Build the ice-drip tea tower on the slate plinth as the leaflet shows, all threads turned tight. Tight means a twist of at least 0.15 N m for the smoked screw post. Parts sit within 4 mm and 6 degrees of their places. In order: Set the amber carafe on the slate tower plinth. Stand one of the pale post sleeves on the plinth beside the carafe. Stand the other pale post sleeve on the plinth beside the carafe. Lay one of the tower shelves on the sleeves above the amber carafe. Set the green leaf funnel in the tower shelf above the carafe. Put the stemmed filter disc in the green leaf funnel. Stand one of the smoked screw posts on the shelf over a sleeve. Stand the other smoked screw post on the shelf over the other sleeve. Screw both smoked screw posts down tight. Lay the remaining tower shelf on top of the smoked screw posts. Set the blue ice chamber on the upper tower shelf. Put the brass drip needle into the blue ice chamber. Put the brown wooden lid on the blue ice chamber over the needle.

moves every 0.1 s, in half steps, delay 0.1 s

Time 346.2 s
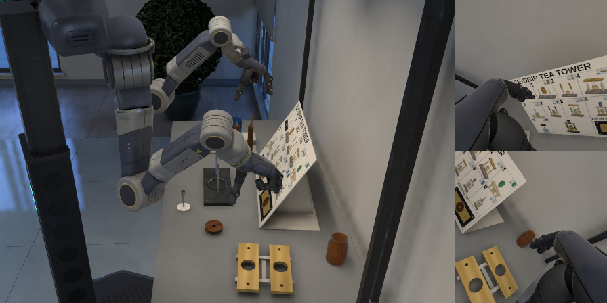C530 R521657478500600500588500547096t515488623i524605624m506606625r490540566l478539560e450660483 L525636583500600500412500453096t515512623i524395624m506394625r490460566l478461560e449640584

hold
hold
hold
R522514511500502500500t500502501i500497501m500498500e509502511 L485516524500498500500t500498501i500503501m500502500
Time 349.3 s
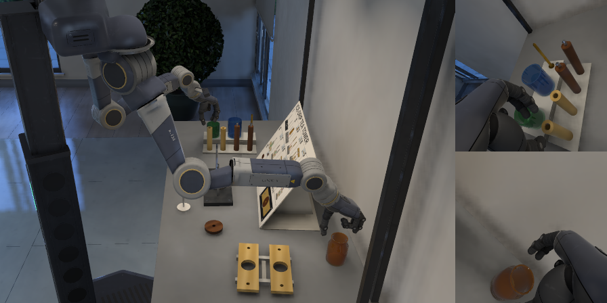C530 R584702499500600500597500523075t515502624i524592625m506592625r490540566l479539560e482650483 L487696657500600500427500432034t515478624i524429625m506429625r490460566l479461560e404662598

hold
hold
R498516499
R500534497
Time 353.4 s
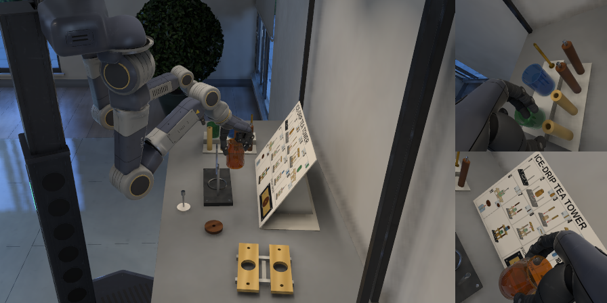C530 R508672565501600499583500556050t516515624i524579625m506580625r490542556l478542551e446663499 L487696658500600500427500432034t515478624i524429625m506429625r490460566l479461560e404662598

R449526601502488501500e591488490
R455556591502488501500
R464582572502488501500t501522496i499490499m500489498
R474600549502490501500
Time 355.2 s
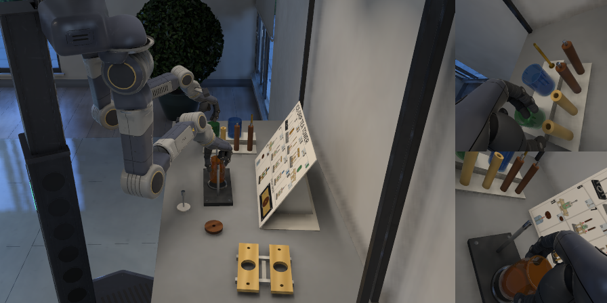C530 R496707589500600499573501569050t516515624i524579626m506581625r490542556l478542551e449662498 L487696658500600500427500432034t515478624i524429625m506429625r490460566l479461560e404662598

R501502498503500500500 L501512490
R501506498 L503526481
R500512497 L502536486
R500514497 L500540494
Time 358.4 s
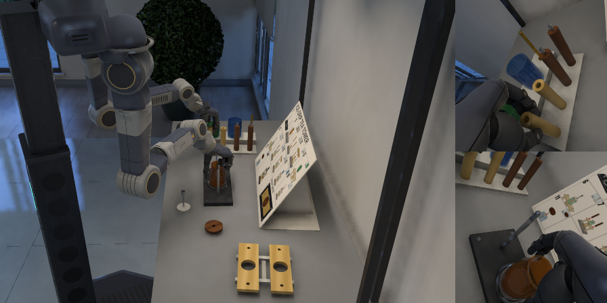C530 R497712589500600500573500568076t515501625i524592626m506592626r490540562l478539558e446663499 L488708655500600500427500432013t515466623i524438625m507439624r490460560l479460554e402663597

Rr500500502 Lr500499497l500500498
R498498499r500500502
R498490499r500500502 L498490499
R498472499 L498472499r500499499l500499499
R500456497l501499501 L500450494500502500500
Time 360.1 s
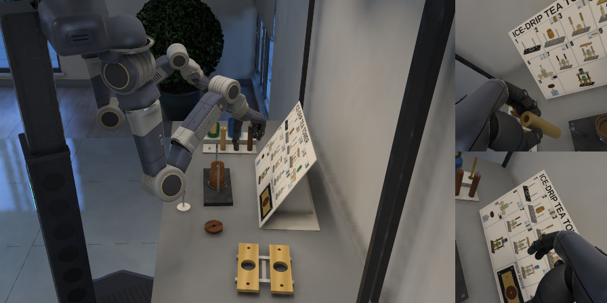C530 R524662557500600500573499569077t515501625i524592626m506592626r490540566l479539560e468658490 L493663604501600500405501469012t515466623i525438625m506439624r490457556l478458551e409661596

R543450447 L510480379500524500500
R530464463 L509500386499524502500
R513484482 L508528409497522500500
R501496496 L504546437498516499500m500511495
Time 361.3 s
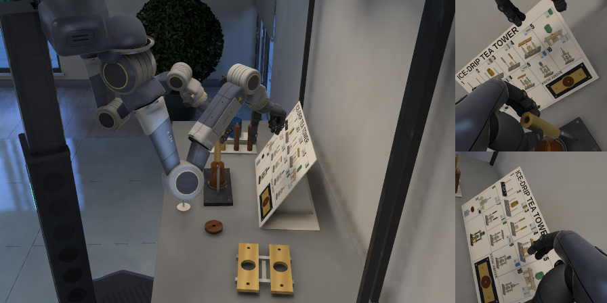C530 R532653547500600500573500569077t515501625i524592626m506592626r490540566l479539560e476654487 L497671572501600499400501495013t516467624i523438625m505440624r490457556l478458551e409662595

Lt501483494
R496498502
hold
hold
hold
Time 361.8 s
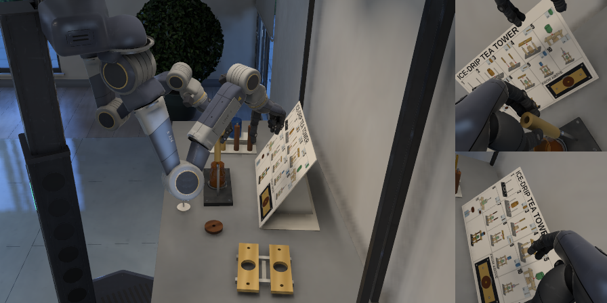C530 R532653547500600500573500569077t515501625i524592626m506592626r490540566l479539560e476654487 L497671572501600499400501495013t516467623i523438625m505440624r490457556l478458551e409662595

L498502499498500499500
L498506496495500496500
L497508497
L497510500
L497510500
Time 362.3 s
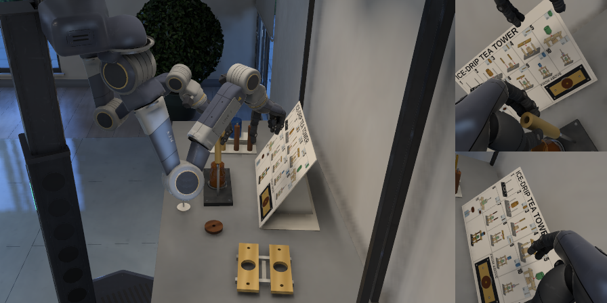C530 R532653547500600500573500569077t515501625i524592626m506592626r490540566l479539560e476654487 L497672571503600497400502495013t516467623i523438625m505440624r490457556l478458551e407662595

L497510500
L497510500
L497510500
L497510500
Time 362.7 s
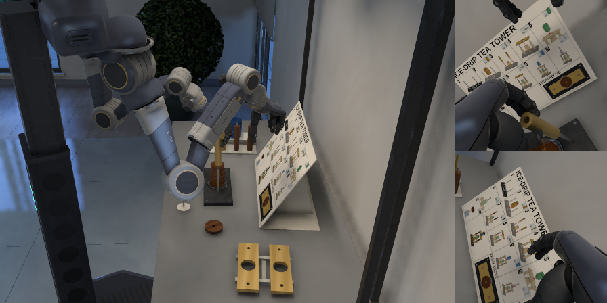C530 R532653547500600500573500569077t515501625i524592626m506592626r490540566l479539560e476654487 L497675571503600497400502495013t516467623i523438625m505440624r490457556l478458551e405662596

L497508500
hold
hold
L499502502t500483494
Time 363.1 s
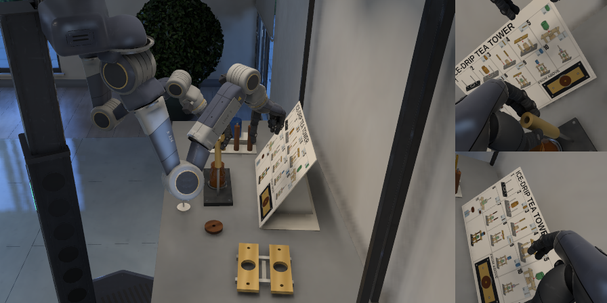C530 R532653547500600500573500569077t515501625i524592626m506592626r490540566l479539560e476654487 L497676571502600498400502495013t516467623i523438625m505440624r490457556l478458551e405662596

L499520502
L496540502
L497558500
L497570500
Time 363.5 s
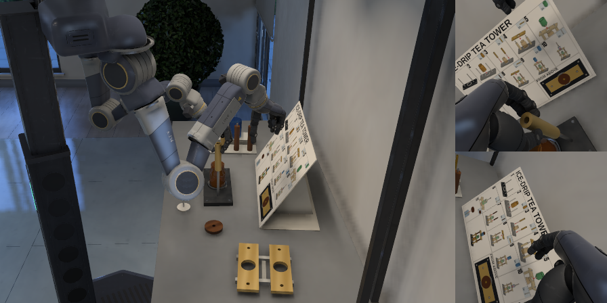C530 R532653547500600500573500569077t515501625i524592626m506592626r490540566l479539560e476654487 L497683571502600498400502495013t515467623i523438625m505439624r490457556l478458551e401663596

L497574500t501482493i499511496m500509496
L497572500t502479492i498512495m500510495
L496564502t502476490i498514495m500512494
L496552502t503475490
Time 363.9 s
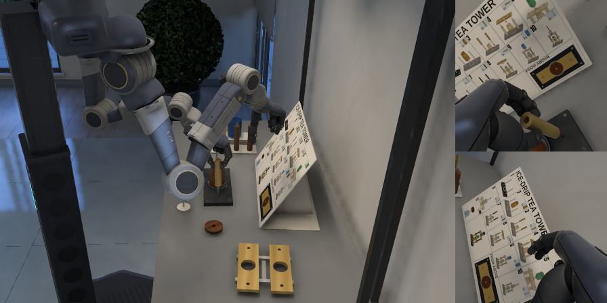C530 R532653547500600500573500569077t515501625i524592626m506592626r490540566l479539560e476654487 L497699571502600498400502495013t514466623i524438625m505439624r490457556l478458551e396663597

L496538502i498514495
L496526499
L497512500
hold
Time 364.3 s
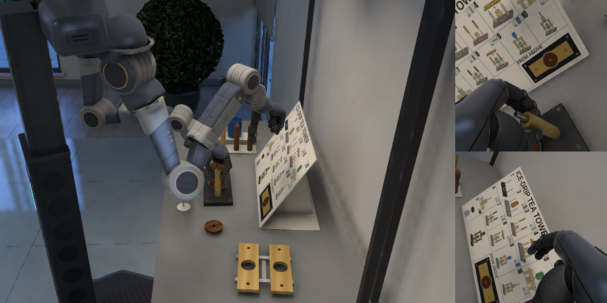C530 R532653547500600500573500569077t515501625i524592626m506592626r490540566l479539560e476654487 L497706571502600498400502495012t514466623i524438625m505439624r490457556l478458551e395663597

Lt502480492i497512496m500511495
Lt502485495i498510497m500508496
Lt501489497i498507498m500506498
Lt500496499i500503499m500502499
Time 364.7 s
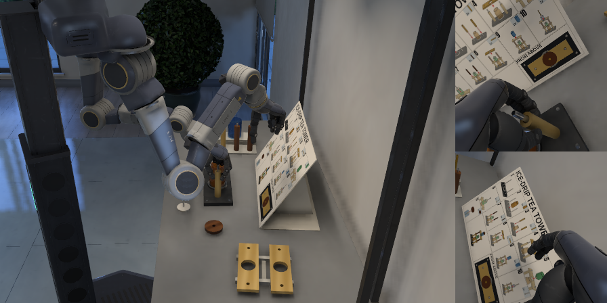C530 R532653547500600500573500569077t515501625i524592626m506592626r490540566l479539560e476654487 L497706571502600498400502495013t514466623i524438625m505439624r490457556l478458551e395663597

L497498500t500501500i501500500m500499500
L497496500t500502500i500498500m500498500
L497492500t500503500i500497500m500497500
L497478500t500504500i500496500m500497500
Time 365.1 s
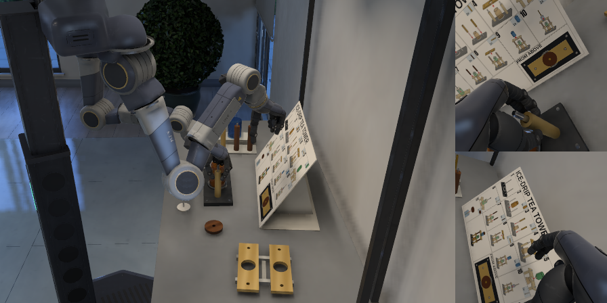C530 R532653547500600500573500569077t515501625i524592626m506592626r490540566l479539560e476654487 L497706571502600498400502495017t514468624i525435625m505436625r490457556l478458551e395663597

L497460503t500508500i500492500m500492500r500501504l500501504
L498442509500496500500t501508500i499494500l500501503
L499432523500488500500t501506501m501495501r500502507l501502506
L502440558500480500500r500501504l501501503
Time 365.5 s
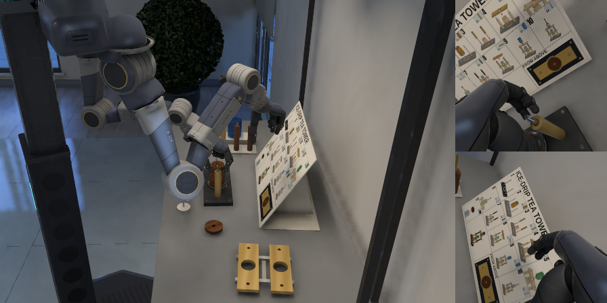C530 R532653547500600500573500569077t515501625i524592626m506592626r490540566l479539560e476654487 L497696573503600497400503492032t515476624i524428625m505429625r490458559l478459554e397663597

L503452593502472501500l500500503
L503470615502466501500r500500502l500500502
L504486623500464503500r500500502
L503494625500466503500r500500502
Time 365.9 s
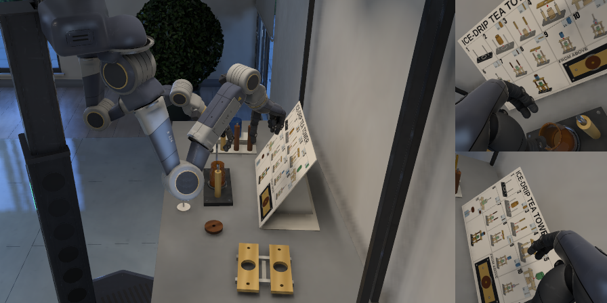C530 R532653547500600500573500569077t515501625i524592626m506592626r490540566l479539560e476654487 L498687594502600498405502470035t515478625i524428625m506428626r490459563l478460558e399663596

R497498500 L503496625502466501500r500500502l501500501
L506498624502464501500
L504500626502464501500
L504500626502466501500l500500501
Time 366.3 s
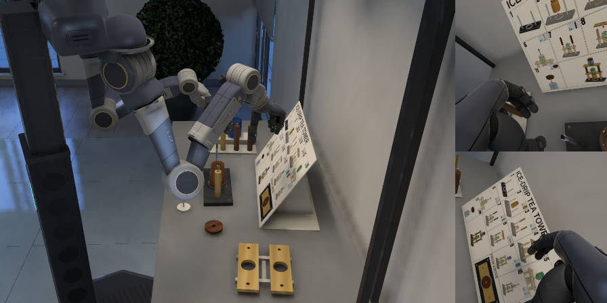C530 R532653547500600500573500569077t515501625i524592626m506592626r490540566l479539560e476654487 L499687622501600499416500446035t515478625i524428625m506428626r490459565l479460559e405662597

L504504623502466501500
L503514612503468500500
L502526598503470500500
R497498500 L500538567500476500500
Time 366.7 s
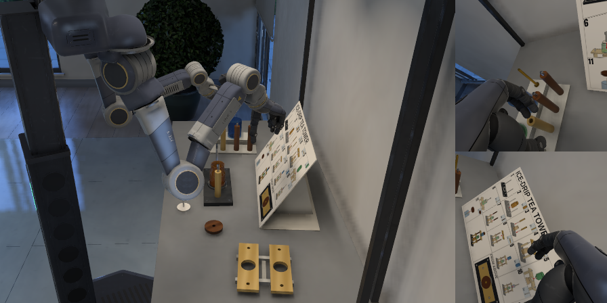C530 R532653547500600500573500569077t515501625i524592626m506592626r490540566l479539560e476654487 L501689648500600499432500427035t515478625i524428625m506428626r490459566l479461560e414660600

L500544537501484498500
L498528514
L497508503
L498500499
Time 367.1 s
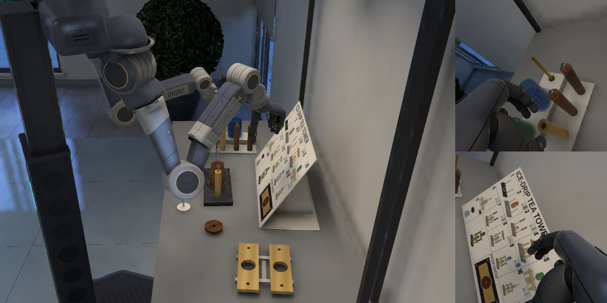C530 R532653547500600500573500569077t515501625i524592626m506592626r490540566l479539560e476654487 L501696655500600500440500420035t515478625i524428625m506428626r490459566l479461560e415660601

hold
hold
hold
L501512498
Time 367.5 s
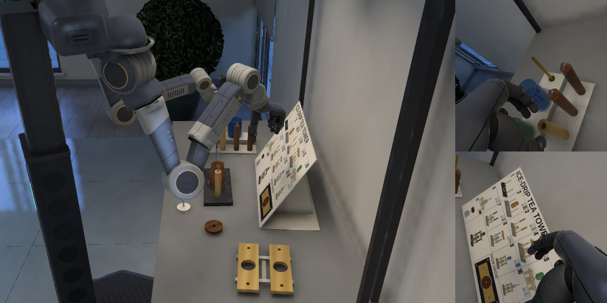C530 R532653547500600500573500569077t515501625i524592626m506592626r490540566l479539560e476654487 L501697655501600500440500420035t515478625i524428625m506428626r490459566l479461560e415660601

L501528498
L501536498
L498538499
L498534499
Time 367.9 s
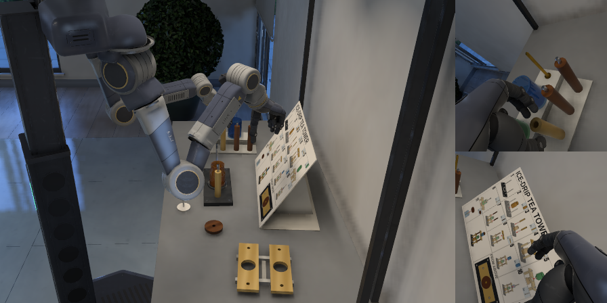C530 R532653547500600500573500569077t515501625i524592626m506592626r490540566l479539560e476654487 L502704655500600500440500420035t515478625i524428625m506428626r490459566l479461560e414660601

L497528500
L497516500
hold
hold
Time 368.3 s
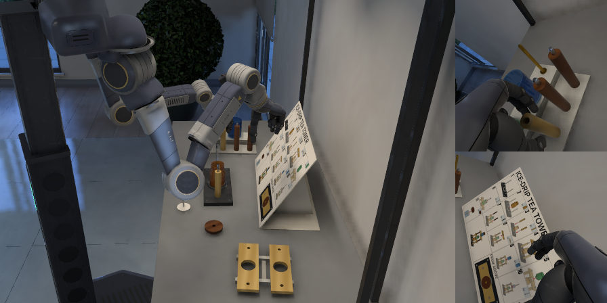C530 R532653547500600500573500569077t515501625i524592626m506592626r490540566l479539560e476654487 L501708655501600500440500420035t515478625i524428625m506428626r490459566l479461560e414660601

hold
L498498499t500491500i500508500m500509500
Lt500488500i500512500m500512500
Lt500492500i500511500m500508500
Lt501492498i500503499m500504498l500500499
Lt502482494i499506497m499507496r500500497l500500498
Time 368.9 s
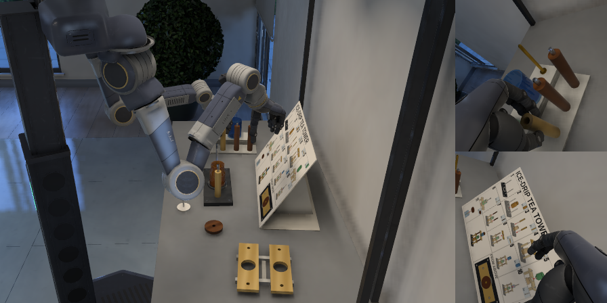C530 R532653547500600500573500569077t515501625i524592626m506592626r490540566l479539560e476654487 L501708655501600500440500420017t515469625i524438626m506438626r490459566l479461560e414660601

Lt502475490i498509496m499511495l501500497
L497488500t502474489i498513495m499513494r500500497
L497470500t502474489i498514495m500514494r500500497l501499498
L498454490500502500500i498515495l501500498
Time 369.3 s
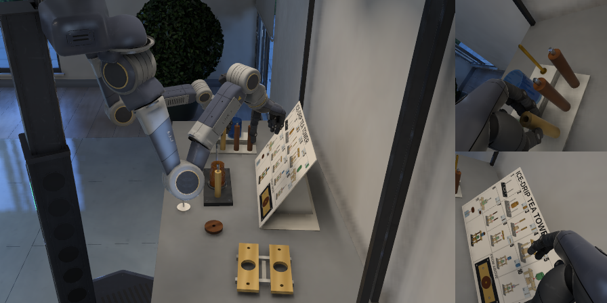C530 R532653547500600500573500569077t515501625i524592626m506592626r490540566l479539560e476654487 L501706655501600500440500420013t516465623i524437625m506438625r490459563l479460557e414660601

L497442473500508500500r500500497l500500498
L491436450500518500500i497514495r500500497l500500498
L488434426500526500500t502476490i497513496m499513495l500500498
L484436412500528500500t502477491i497512496m499512495r500499497l500499498
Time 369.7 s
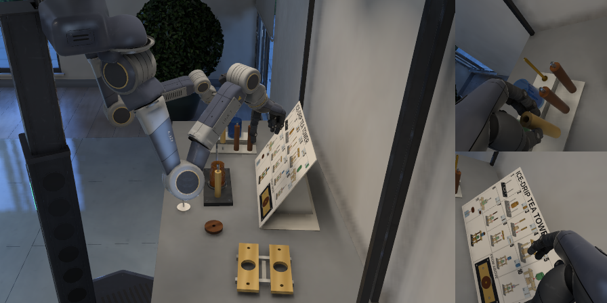C530 R532653547500600500573500569077t515501625i524592626m506592626r490540566l479539560e476654487 L500694647501600500432501426013t516466624i524438625m507438625r490460559l479460554e410661599

L485438405500530500500t501478491m499511495l500499498
L486440403499532502500t501479492i498511496l500499498
L486442403499532502500t501480492m500510495r500499499
L487446409500528500500t501481493l500499499
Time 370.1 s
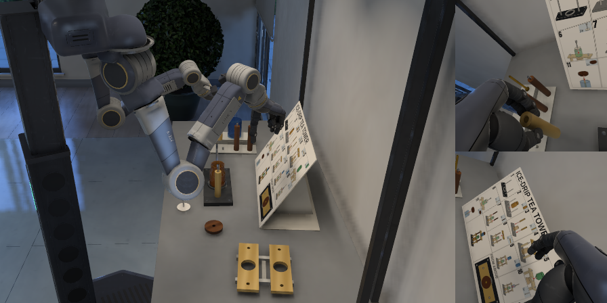C530 R532653547500600500573500569077t515501625i524592626m506592626r490540566l479539560e476654487 L498680626501600500417501444013t516466624i523437625m506439625r490459557l478459552e405662597

L486454419500524500500r499499499
L488466434499520502500r499499499
L491482450499514502500
L494492468498508499500t501479492m499510496
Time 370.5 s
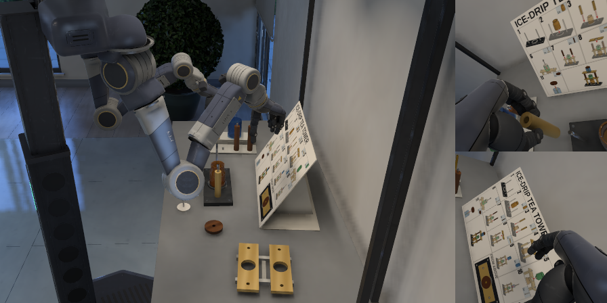C530 R532653547500600500573500569077t515501625i524592626m506592626r490540566l479539560e476654487 L495671610501600501409501459013t516466624i524438625m507439625r490458556l478458551e405662597

hold
L497498497
L498500499499500502500
hold
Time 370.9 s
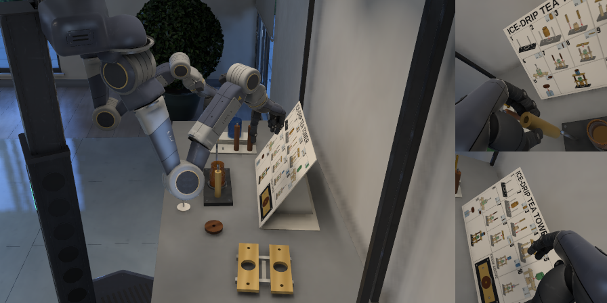C530 R532653547500600500573500569077t515501625i524592626m506592626r490540566l479539560e476654487 L495671607501600500408501461013t515466624i524438625m506439625r490457556l478458551e404662597

L499498502
hold
L497500500501500498500
L500506497501500496500
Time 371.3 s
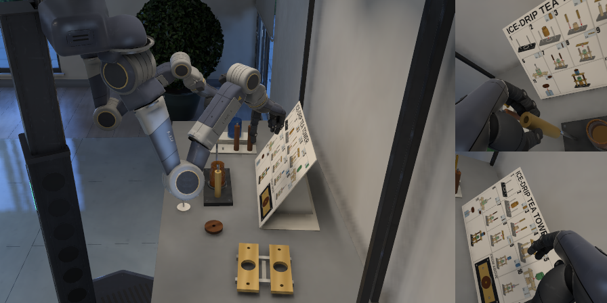C530 R532653547500600500573500569077t515501625i524592626m506592626r490540566l479539560e476654487 L495671607501600500408501461013t515466624i524438625m506439625r490457556l478458551e404662597

L501508496501500496500
L500510497
L497510500
L497510500
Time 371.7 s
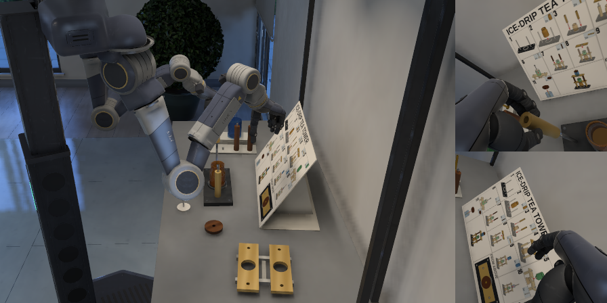C530 R532653547500600500573500569077t515501625i524592626m506592626r490540566l479539560e476654487 L495673606503600501408503461013t515466624i524438625m506439625r490457556l478458551e402662597

L497510500
L497510500
L497510500
L497508500
